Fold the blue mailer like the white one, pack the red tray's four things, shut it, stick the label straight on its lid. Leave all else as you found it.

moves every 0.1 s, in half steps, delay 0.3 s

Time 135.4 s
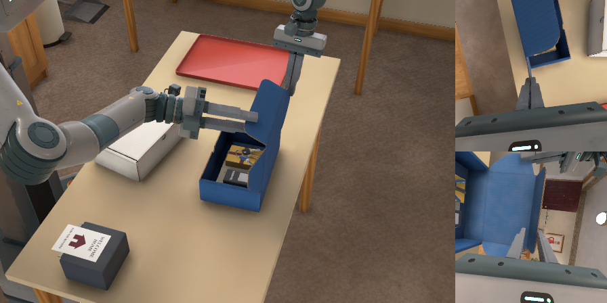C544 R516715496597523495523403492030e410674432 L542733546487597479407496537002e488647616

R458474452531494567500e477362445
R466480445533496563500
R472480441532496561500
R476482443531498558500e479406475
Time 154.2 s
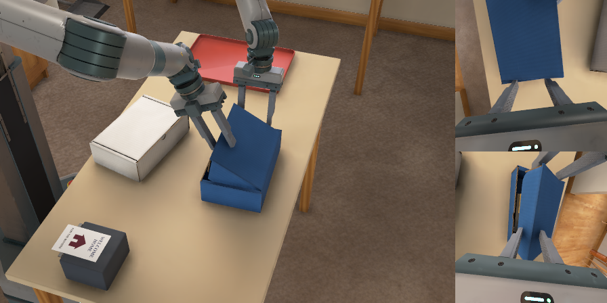C544 R497746508544589487586455476045e441634454 L519758543495598483404500527069e489644617

R490518502502500510500e496514498
R488512501508500530500e504476500
R488506503511500543500e508458502
R486504502513500548500
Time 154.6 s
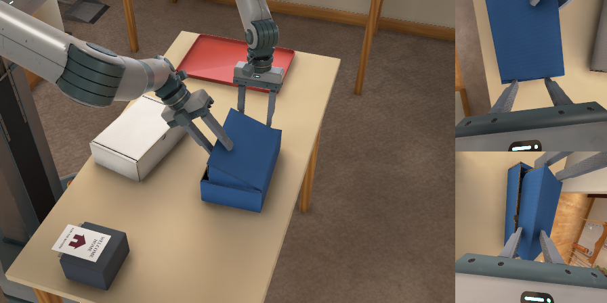C544 R496751508557581484578441478048e439647453 L519758543495598483404500527069e489644617

R486502502514500551500
R483506503515502549500
R485518504514502546500
R487532505512500541500
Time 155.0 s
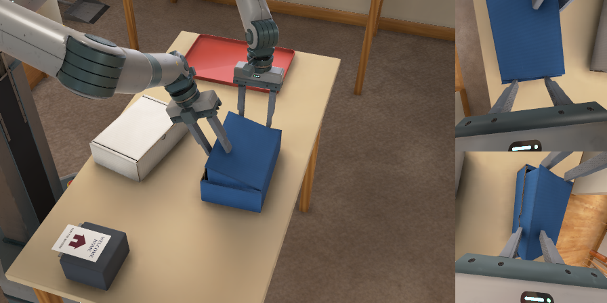C544 R494752509538592489588460475046e439643453 L519758543495598483404500527069e489644617

R489542506510500531500
R491544505506500520500
R495532502
hold
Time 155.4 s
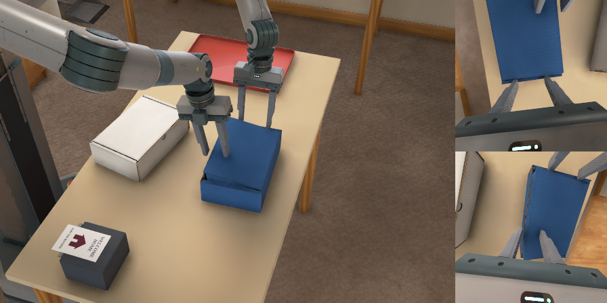C544 R492755509515599495595484473046e440641454 L519758543495598483404500527069e489644617

hold
hold
hold
R483468494504504502500e495474482 L492476507502496501500
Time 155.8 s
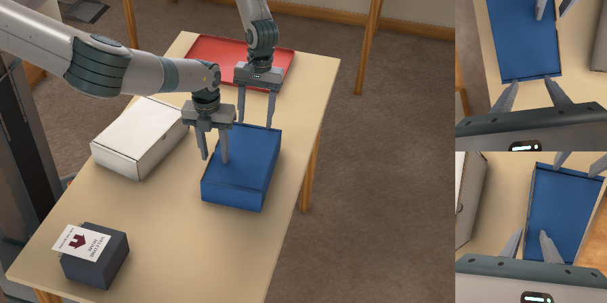C544 R491759510509600497596491473046e441645456 L519758543495598483404500527069e489644617

R464440483507508503490 L488444512502486501460e507450514
R438434457516520507500 L486434507504466502460e507440508
R413450432525532513500 L486438496506448501474e504458500
R396472411532540517500 L488460488509432504500e501484489
R391486402536544518500 L492470479509426504500e500490476
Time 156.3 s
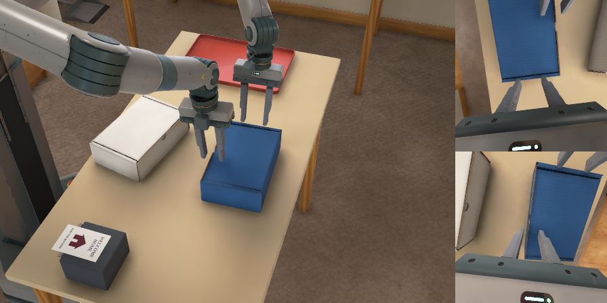C544 R489755508508600499595492470036e440642454 L519755544495598483403499523037e489641618

R390492399536546518500 L497478479509422504500e500482462
R390494399537548519500 L499478478509422504500e499482460
R390492399537548519500 L498478479509420504500e498498466
R389492401537546519500 L496478480508420506500
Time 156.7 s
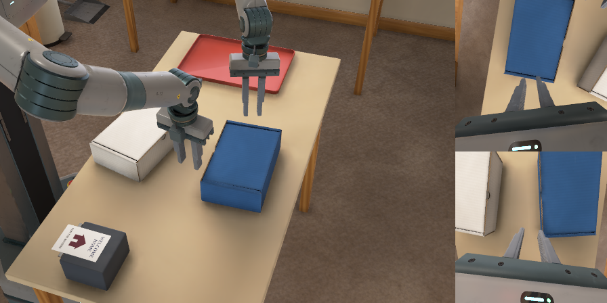C544 R473750495501599515587506451036e426638434 L517748542499599486401497488026e490635618

R389492401536546518500 L496478480508420506500
R389492401536546518500 L495480482509420504500
R390492399536546518500 L496480480509420504500
R392492400536548517500e340514451 L496478480509420504500e496488452
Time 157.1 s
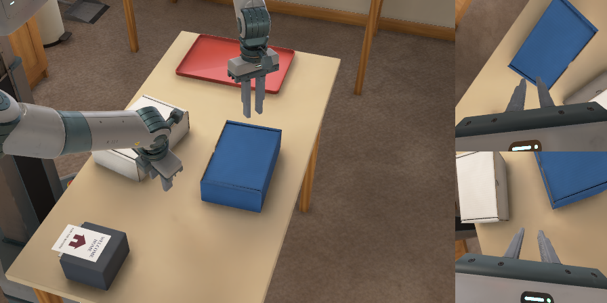C544 R457749478497594535570527433036e402641414 L517744539501600491415496447026e490632613

R391492402536548517500e347510463 L498478481507422503500e496488452
R391492402536548517500e356506474 L499478484507426503500e495488454
R391492402537546519500e369508484 L496484489505446502500
R392492400537546519500e383502491 L498492495504468502500
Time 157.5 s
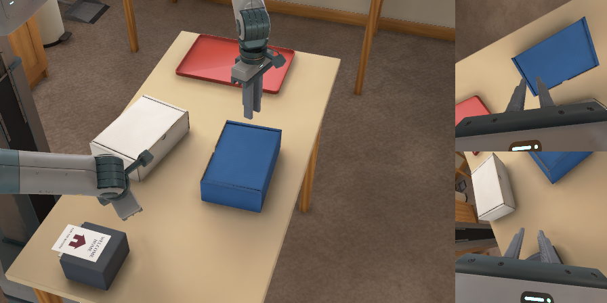C544 R439748462500585553547547425036e375644402 L517741535501600497446498416026e489631607

R392492400536546518500 L498496499
R394490401536546517500
R391490402536548517500
R394492405535546516500
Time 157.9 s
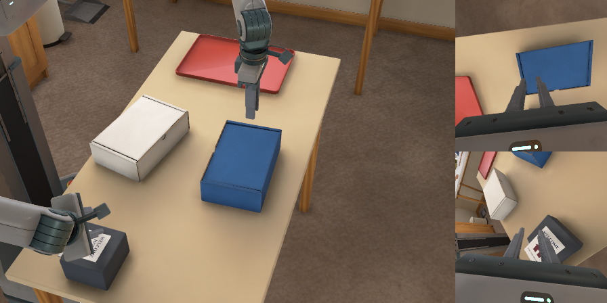C544 R422747446508573568522565428036e353644399 L516739533500600500472500404026e488628602

R414492423529538513500
R438494443520528509500
R457494460515520507500
R464496468512516508500
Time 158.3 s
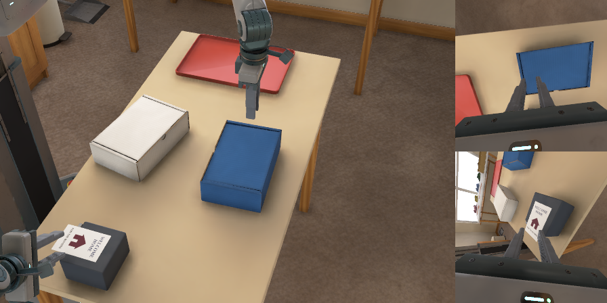C544 R405746430520560578498580440036e338644399 L516739533500600500473500404026e488628601

R465496471512514508500e489516504
R464496473512514508500e484522506
R469496477509510504500e484522506
Re489514506
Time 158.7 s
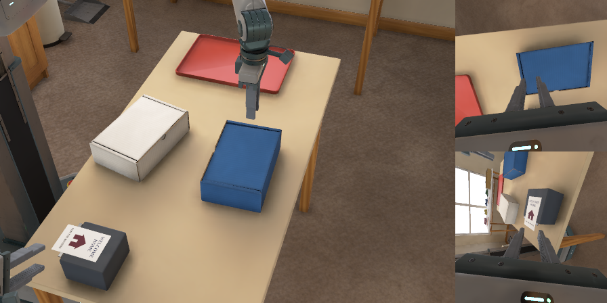C544 R398746422527553580488584448036e333644399 L517739533500600500473500404026e488628601

hold
R497498501500502500500
R499498502
hold
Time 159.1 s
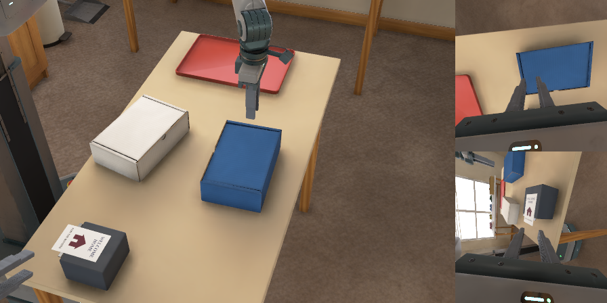C544 R394746419530550581483587453036e330647400 L516739533500600500473500404026e488628601

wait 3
R500496504 L500498504
hold
hold
L498498504
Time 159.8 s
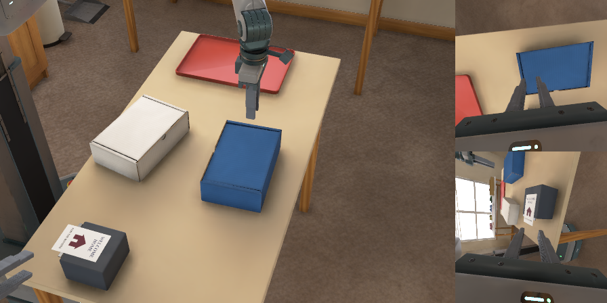C544 R394746419531550581483586453036e330647400 L516739533500600500473500404026e488628601

R498498504
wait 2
R502502510505500498500e508528502
R503508517511500496500e503546508
R503512523516500494500e506558511
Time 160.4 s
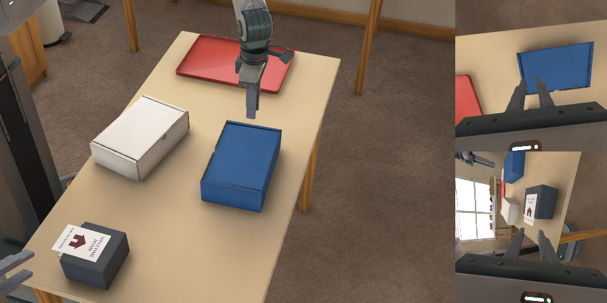C544 R394745419531550581483586453036e330647400 L517739533500600500473500404026e488628601

R502514525519500493500e504566515
R503514523519502493500e506566516
R504516526519502493500e508568517
R504514526519502493500e509566519
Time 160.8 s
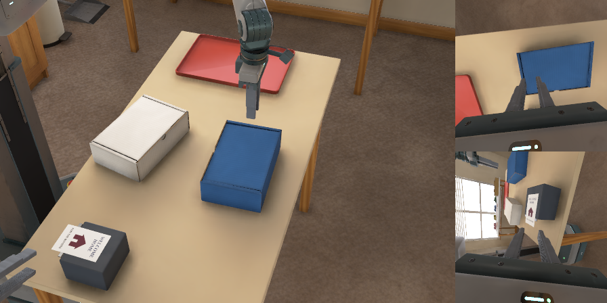C544 R394747421532545584484589458036e330651401 L517739533500600500473500404026e488628601

R504514526517500492500e511566520
R508520536522500490500e513580530
R513528554529502489500e519602540
R520532571529502489500e518602543
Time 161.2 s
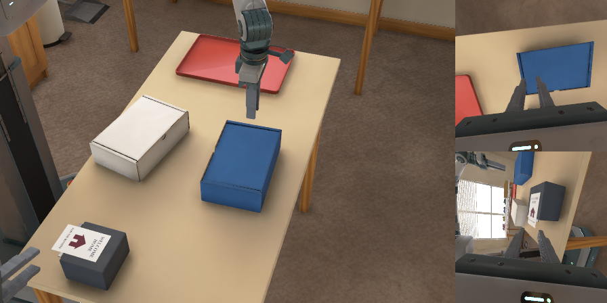C544 R395750424534535587488594468036e330661403 L517739533500600500473500404026e488628602

R523526579e500580538
R526520578e486554531
R526514578e477540527
R522510563e481532522
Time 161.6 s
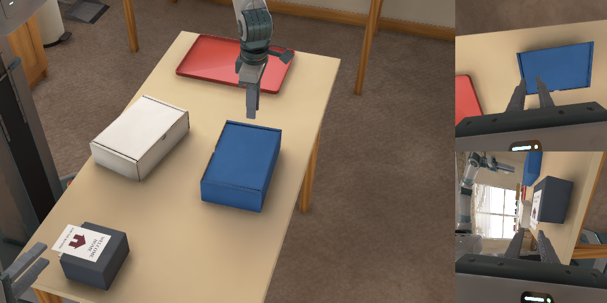C544 R398754433536520591493598481036e332674408 L517739533500600500473500404026e488628601

R515504540498500499464
hold
hold
hold
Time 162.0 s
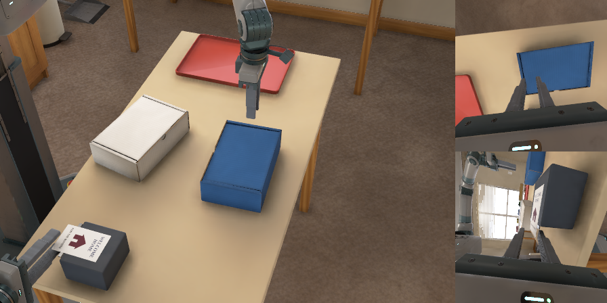C544 R401757444536517592494598484035e329682413 L517739533500600500473500404026e488628601

hold
R497486503
R497466503e482488496
R501438503e468476492
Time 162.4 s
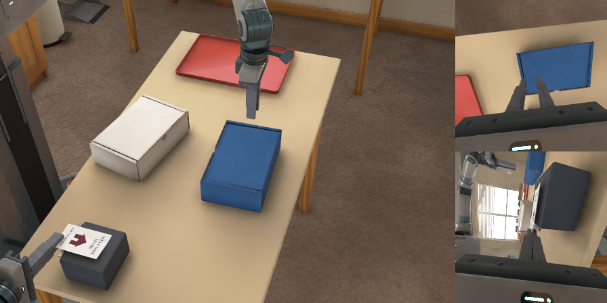C544 R402757445536518592494598483000e328682413 L517739533500600500473500404026e488628601

R508414502e457470493
R530410511502500501500e464484501
R554424531e483518514
R581450554504500502500e508548526
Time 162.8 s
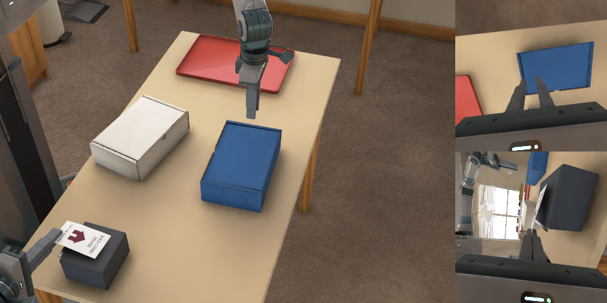C544 R402751445536518592494598483000e325680413 L517739533500600500473500404026e488628601

R598472573505500502500
R609488585
R613494589505500502500
R614496592505498504500
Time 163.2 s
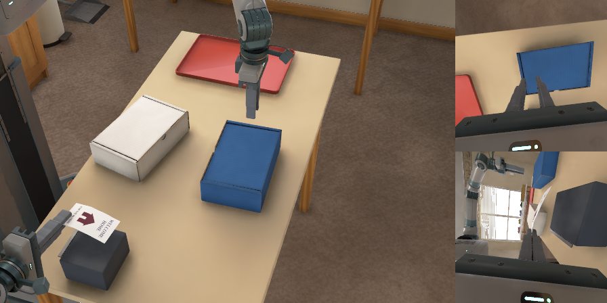C544 R411741450535517592493598484000e321680414 L517739533500600500473500404026e488628601

R613498594
R614498592503500503500e588556529
R613498594503500503500e593552532
R614498592505500504500e598550536
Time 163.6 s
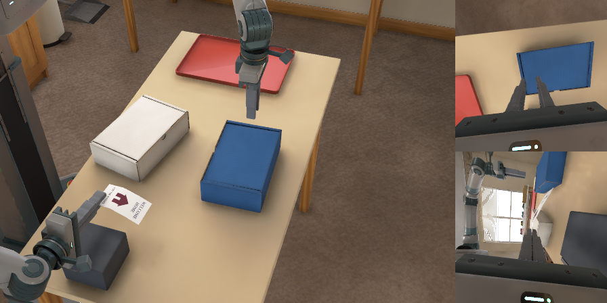C544 R429740464534515593491599487000e330690418 L517739533500600500473500404026e488628601

R614498592e603548540
R614498592503500503500e605544544
R613498594503500503500e610540548
R613496594503500503500e612534553
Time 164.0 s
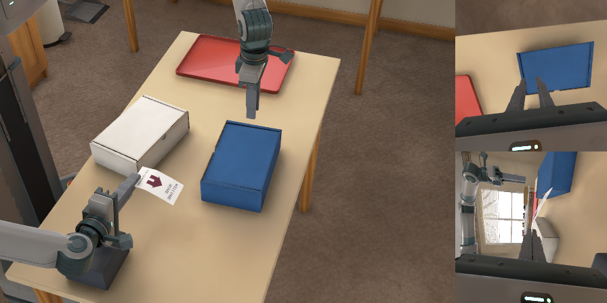C544 R447740478533514593489599490000e344699423 L517739533500600500473500404026e488628601

R613498594505500504500e615530557
R614498592
R613498594503500503500
R614498592503500503500
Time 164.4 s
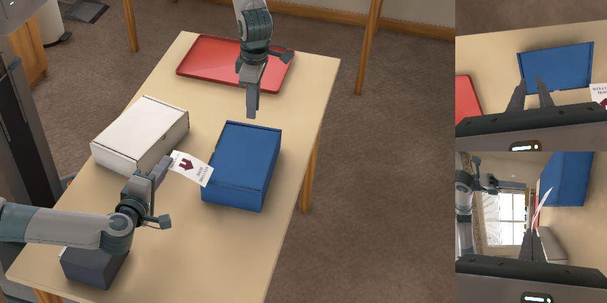C544 R465740492532512594487599492000e360706431 L517739533500600500473500404026e488628601

R612498591503500503500
R602508575503500503500
R583520549
R556524526
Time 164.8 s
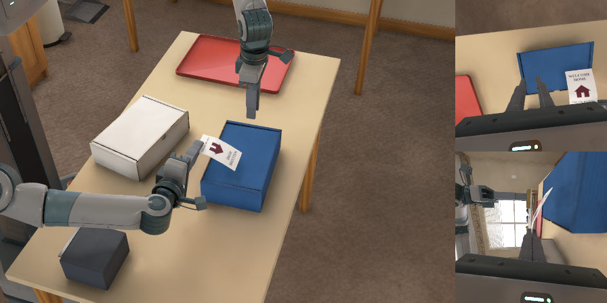C544 R484740507532510594485599494000e378709441 L517739533500600500473500404026e488628601

R531518510500500500500
hold
hold
hold
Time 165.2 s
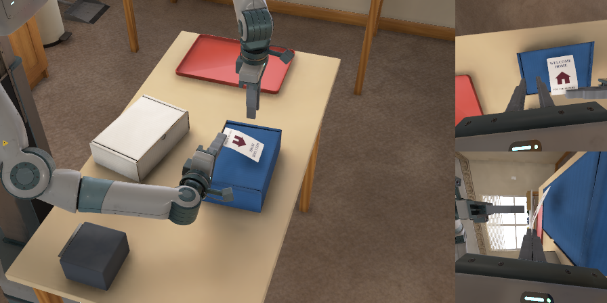C544 R497743515531509595484599496000e393710452 L517739533500600500473500404026e488628601

hold
L500500496
R499510502 L507512461
R497522501 L514526421
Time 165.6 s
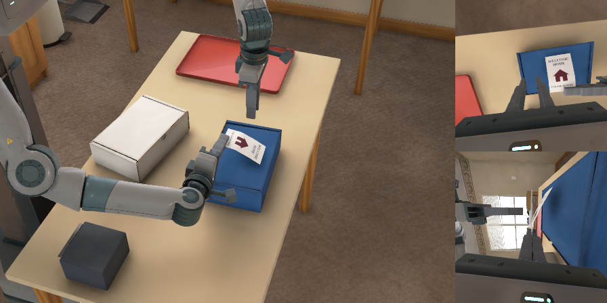C544 R498744515531509595484599495000e396710454 L517739533500600500473500404026e488628601

R495530502 L514542392
R494532499 L514554383
R491532500 L504566399e444598378
R491528505 L497574424e442594390
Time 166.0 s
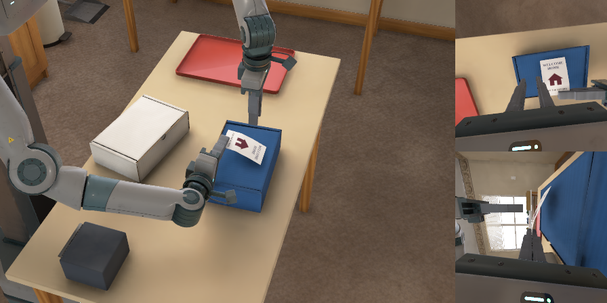C544 R498746515531509595484599495000e397710455 L518742526500600500473500404026e487631596

R490520507 L492570455
L495558478
R494500504 L498538495
R494492504500500500510
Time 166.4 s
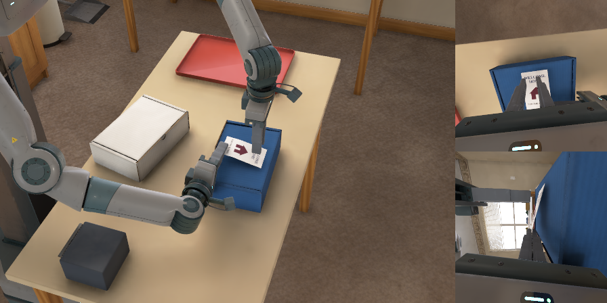C544 R497752515531509595484599496000e398711457 L520752511499600501473501404026e480646577

hold
hold
R497496501
R497496501
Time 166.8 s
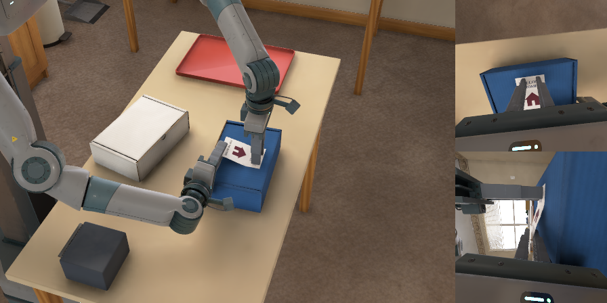C544 R496752515531509595484599496011e397711458 L520758509500600500473500404026e476652572

R477496507e477504483
R452498513498500499500
R436504515493500497500
R437512513486500492490
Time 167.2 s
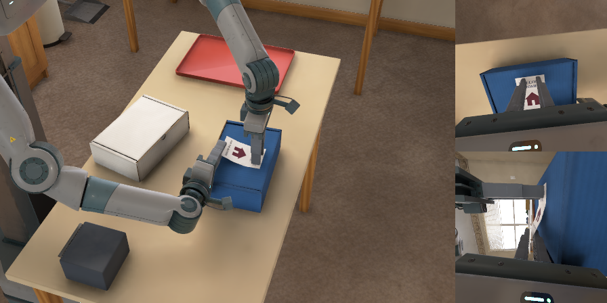C544 R496751515531509595484599496011e397711457 L520758509500600500473500404026e476653572

R455526508477500487500
R474536504474500484500
R492538498480500486500
R504530500488500492500 L494506504
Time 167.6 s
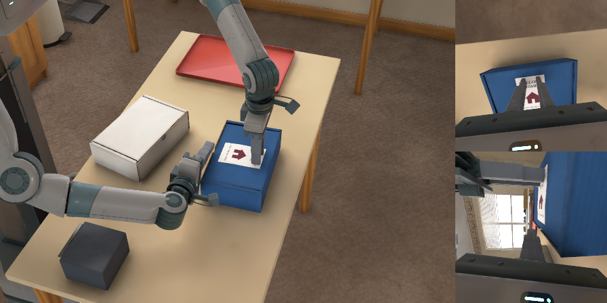C544 R487753517532513594486599491000e387713452 L520758509501600500473500404026e476653572

R507520499 L477506507
L457506513
L436508519
R500498500498500499500 L426508523e519472531
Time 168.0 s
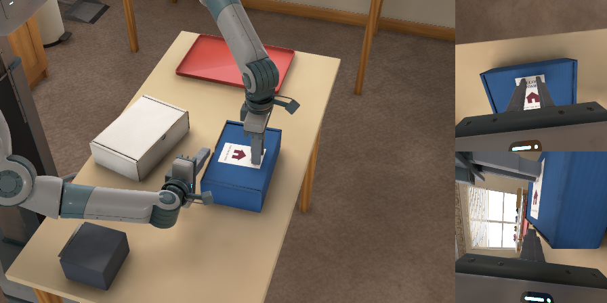C544 R485758517533520592493598481000e383714451 L520758509501600500473500404026e476653572

R502496501 L420508525
L420508527e515486529
L422508526e513500530
L425508525e512504532
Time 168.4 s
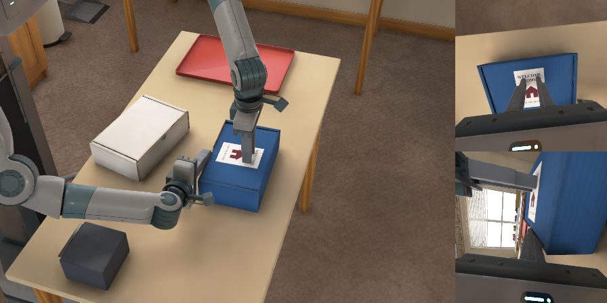C544 R485760517532521592493598480000e384714451 L512758510502600499473500404026e480648577

L443508518e505510518
Le500510509
hold
L486506507
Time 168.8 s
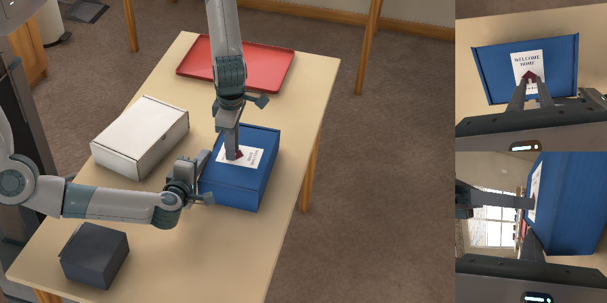C544 R485760517532521593493598480000e384714451 L502758513503600499473500404026e482644583

hold
hold
R482478485495502502500 L493474515
R460458467489502504540 L497444530501500503540
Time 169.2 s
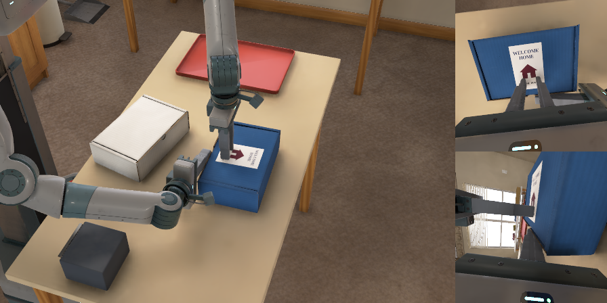C544 R485760517532521592493598480000e384714451 L499758514502600499473500404026e483644584

R445436438479502508540 L506422560501500503540e525434562
R440424415471500511540 L510418593499500502523
R441416398464500512536e453400371 L513428616
R445414389461500513500 L516434628
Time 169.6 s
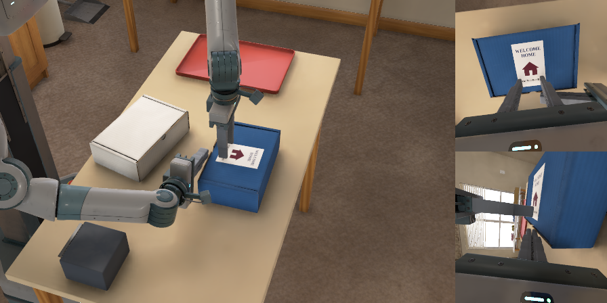C544 R483756513532525591492597477019e381713448 L499754516501600500473500404062e484642586

R447412386460500515500 L517438631
R449418391463500514500 L515438632e510440619
R462438419474498510500 L513438631502500501500e502444620
L512440624e497470626
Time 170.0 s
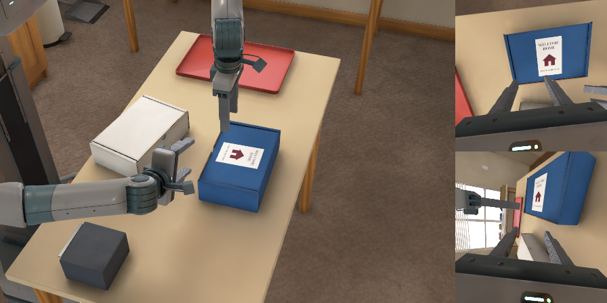C544 R474744497531544584486590458070e372699428 L501743534500600499473499404070e488630602

L509456592e496492601
R496494498497500501500
hold
hold
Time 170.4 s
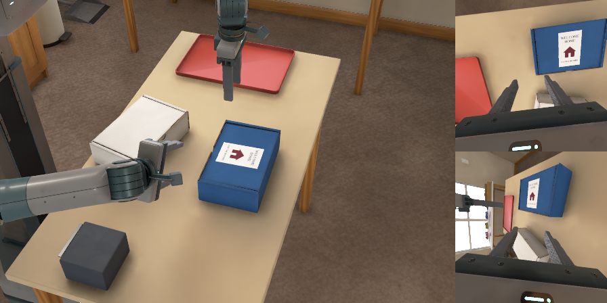C544 R468735485528557577481582446070e367685415 L503733553500600500473500404070e489621622

L497498501
hold
hold
L498498504
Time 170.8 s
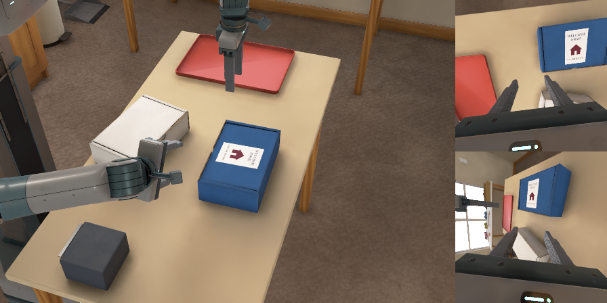C544 R468734485528558577481582446070e367684415 L504732558500600500473500404070e489621630

hold
hold
R499498502
hold
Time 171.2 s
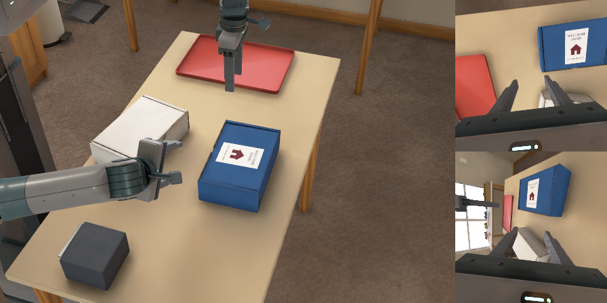C544 R468734485528558577481582446070e367684415 L504732558500600500473500404070e489621630

hold
hold
hold
hold
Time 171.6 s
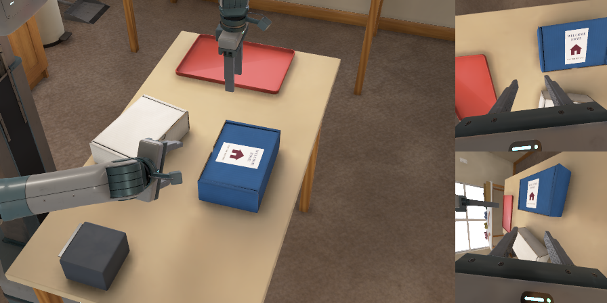C544 R468734484528558577481582446070e367684415 L504732558500600500473500404070e489621630

hold
hold
hold
hold
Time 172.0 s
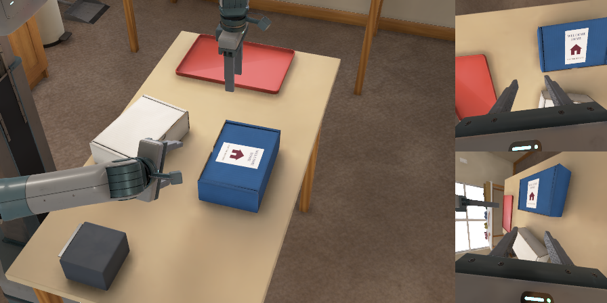C544 R468734485528558577481582446070e367684415 L504732558500600500473500404070e489621630

done
